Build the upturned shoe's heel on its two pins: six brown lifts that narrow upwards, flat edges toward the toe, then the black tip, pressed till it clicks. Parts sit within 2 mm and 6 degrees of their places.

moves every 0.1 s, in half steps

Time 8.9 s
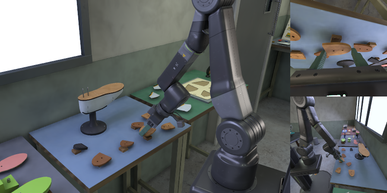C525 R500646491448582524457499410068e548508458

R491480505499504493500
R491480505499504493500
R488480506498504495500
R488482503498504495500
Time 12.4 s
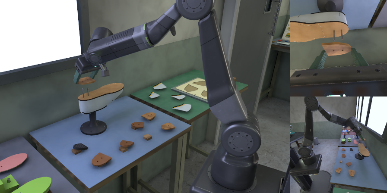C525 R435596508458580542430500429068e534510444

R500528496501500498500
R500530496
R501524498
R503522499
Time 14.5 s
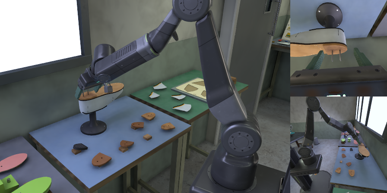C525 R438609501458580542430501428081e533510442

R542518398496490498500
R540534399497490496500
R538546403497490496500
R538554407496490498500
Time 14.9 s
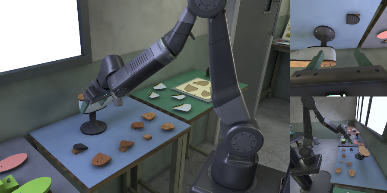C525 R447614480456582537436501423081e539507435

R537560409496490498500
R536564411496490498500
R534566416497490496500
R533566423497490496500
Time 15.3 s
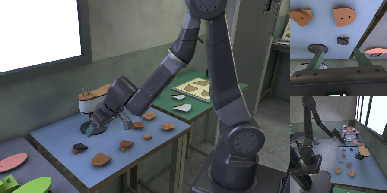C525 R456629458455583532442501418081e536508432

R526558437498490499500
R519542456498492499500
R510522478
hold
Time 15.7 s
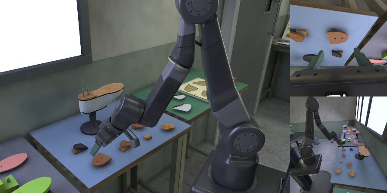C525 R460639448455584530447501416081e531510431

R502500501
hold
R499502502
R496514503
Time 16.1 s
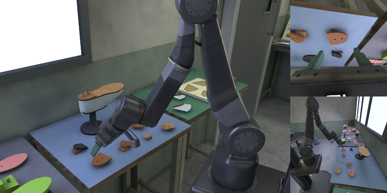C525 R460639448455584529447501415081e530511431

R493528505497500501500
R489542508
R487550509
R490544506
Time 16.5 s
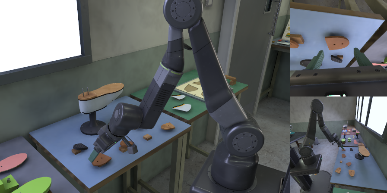C525 R457647449454584528447500415081e521515436

R494530504
R499518502
R502508501
R502502501
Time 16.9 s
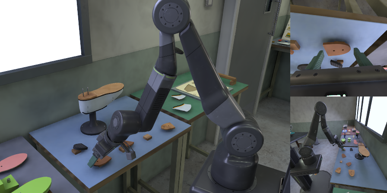C525 R456652450454584528447500415081e517519438

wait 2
R502498501500500500482
hold
R502500501
hold
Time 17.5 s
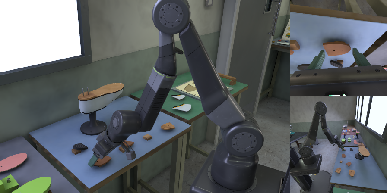C525 R456653450454584528447500415076e516519438

hold
hold
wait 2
R498474508500502500500
R496448518
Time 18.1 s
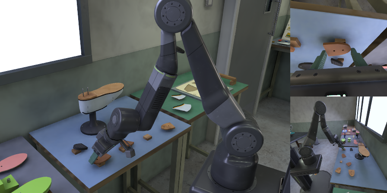C525 R456649451455584529446500416066e518518438

R492432530500504500500
R487430540500506500500
R485428546502506501500
R482428551502508501500
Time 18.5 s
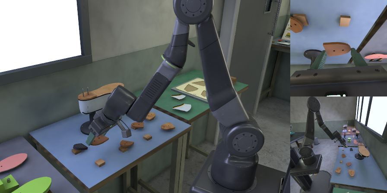C525 R453634460456584530443499418066e529511434

R480426555500508500500
R479422561500508500500
R478418569502508501500
R474418576503510499500
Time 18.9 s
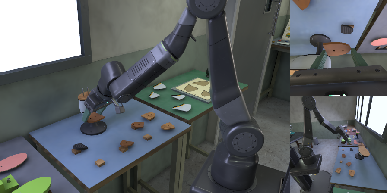C525 R448618474457584533438499421066e537508434

R473418580501510498500
R470422581500508500500
R470426585502508501500
R470436590503510499500
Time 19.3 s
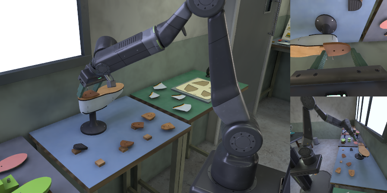C525 R441601492460584535433499425066e539507438

R469448592501510498500
R473476578500508500500
R481504558
R491512529502502501500
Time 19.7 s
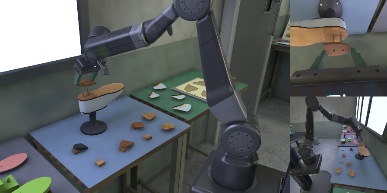C525 R436598507462585537430500429066e532511444

R498504508
hold
hold
R502512501
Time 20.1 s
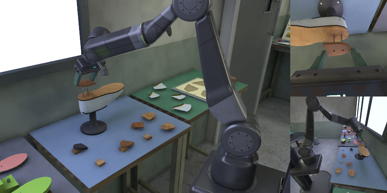C525 R436598507462585537430500429066e531511445

R502524501
R502526501
R500522500
R503526499
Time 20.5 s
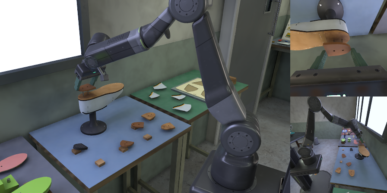C525 R435605507462584537430500429066e529512446

R503532499
R503532499
R503530499
R503518499
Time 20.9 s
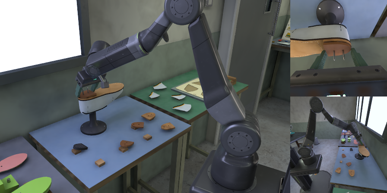C525 R435612507462585537430500429066e526514447

hold
hold
R502498501502500501513
hold
hold
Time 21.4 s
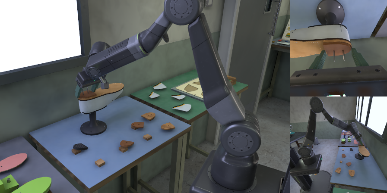C525 R435612508461584538430500429079e526514447

hold
R509490495499498502500
R520472490499494502500
R544460488500482500500
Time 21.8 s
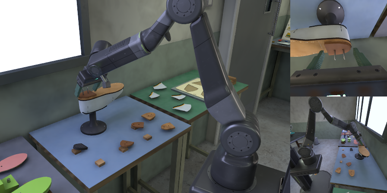C525 R436610507460584537431499428079e529512446

R567460490502466501500
R585474499501456503500
R590492506501454503500
R591508510502452501497
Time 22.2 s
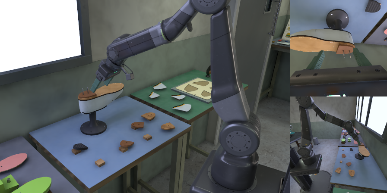C525 R454604506450583525455499411079e546506444

R589516514502452501497
R586524519501452503500
R586532524501450503496
R583536526501450503495
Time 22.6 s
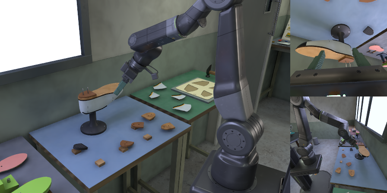C525 R473609510443582506490500401075e554505449

R581540530500450504500
R577544535500450504500
R573550537501450503500
R569554542499450502500
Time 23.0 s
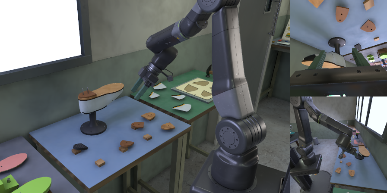C525 R488617517441580487522500402073e553509464

R564556546499450502500
R558560550499450502500
R549562550499452502500
R539556548499456502500
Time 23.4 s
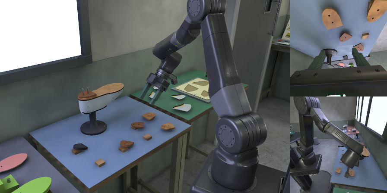C525 R502632529450578463560500420073e549520486

R528544538499466502500
R517528524499478502500
R506512510
hold
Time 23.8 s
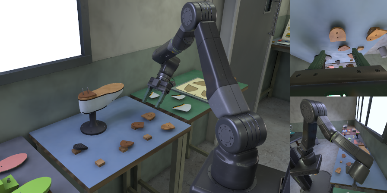C525 R506639535457577453573500432073e547528496

hold
hold
hold
hold
R497498496
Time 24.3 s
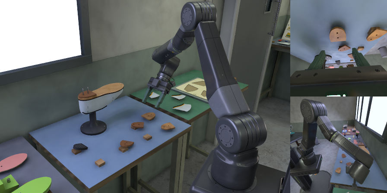C525 R506639535457577454573500432073e547528496

hold
hold
R502496496
hold
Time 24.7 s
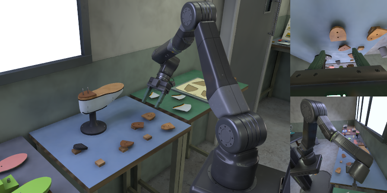C525 R506639535457577454573500432073e547528496

R501500498
R498510495
R495524491
R491538487
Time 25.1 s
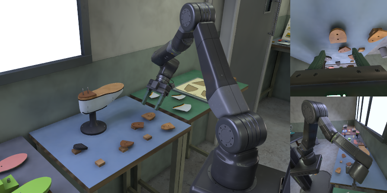C525 R505642534457577454573500432073e546529497

R490548484501498498500
R493544488
R495534491502500501500
R498520495
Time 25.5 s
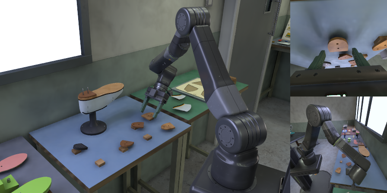C525 R504651532457578454573500432073e543533500

R499510497
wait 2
R501498498500500500479
hold
R502500496
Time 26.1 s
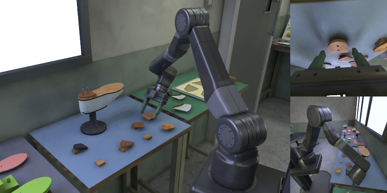C525 R503652532457578454573500432073e542534501

hold
hold
hold
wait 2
R495478496500506500500
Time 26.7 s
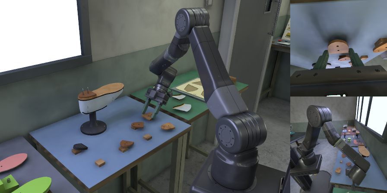C525 R503652532457578454573500432055e542534501

R489456490500516500500
R483442485502536501500
R475438483500556500500
R469436481500564500500
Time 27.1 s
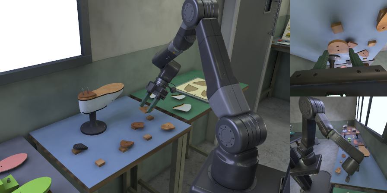C525 R499640529445578470548500412055e546524490

R467440480500566500500
R466442479500566500500
R465442481500566500500
R464444478500566500500
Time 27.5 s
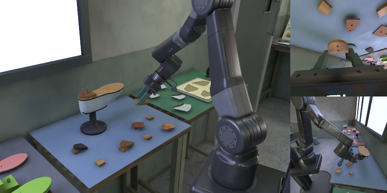C525 R491627525437578500500500400055e551512471

R466448479500564500500
R468456483500556500500
R474464485500546500500
R477470489500542500500
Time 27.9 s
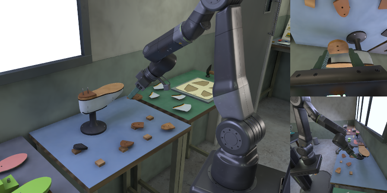C525 R485619522441578522465500406055e554506454

R480474490500538500500
R482478491500532500500
R484480492500528500500
R484482492500526500500
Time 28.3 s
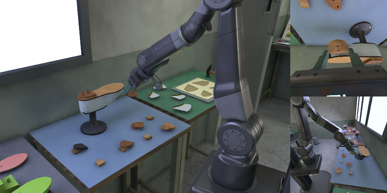C525 R481614520449578536443500418055e553504447

R486482493502526501500
R484482492501528503500
R478480490499530502500
R478480490500532500500
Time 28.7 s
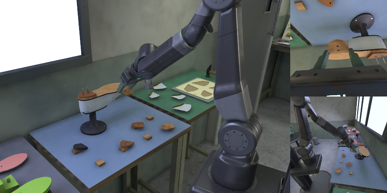C525 R476610518459578547426500433055e552504445

R479478492502532501500
R474474490501540503500
R462470486499554502500
R452468484500564500500
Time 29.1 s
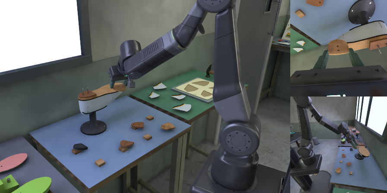C525 R471605516473578557410500457055e547505443

R449470482500568500500
R449474482500568500500
R448478484500566500500
R445482485500566500490
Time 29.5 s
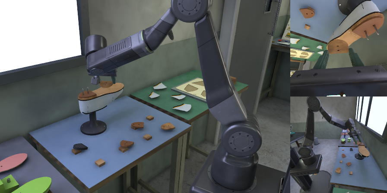C525 R457599512508578562401500513055e530512443

R444486487500566500500
R443492488501566498500
R444496491501564498500
R450498494500556500500
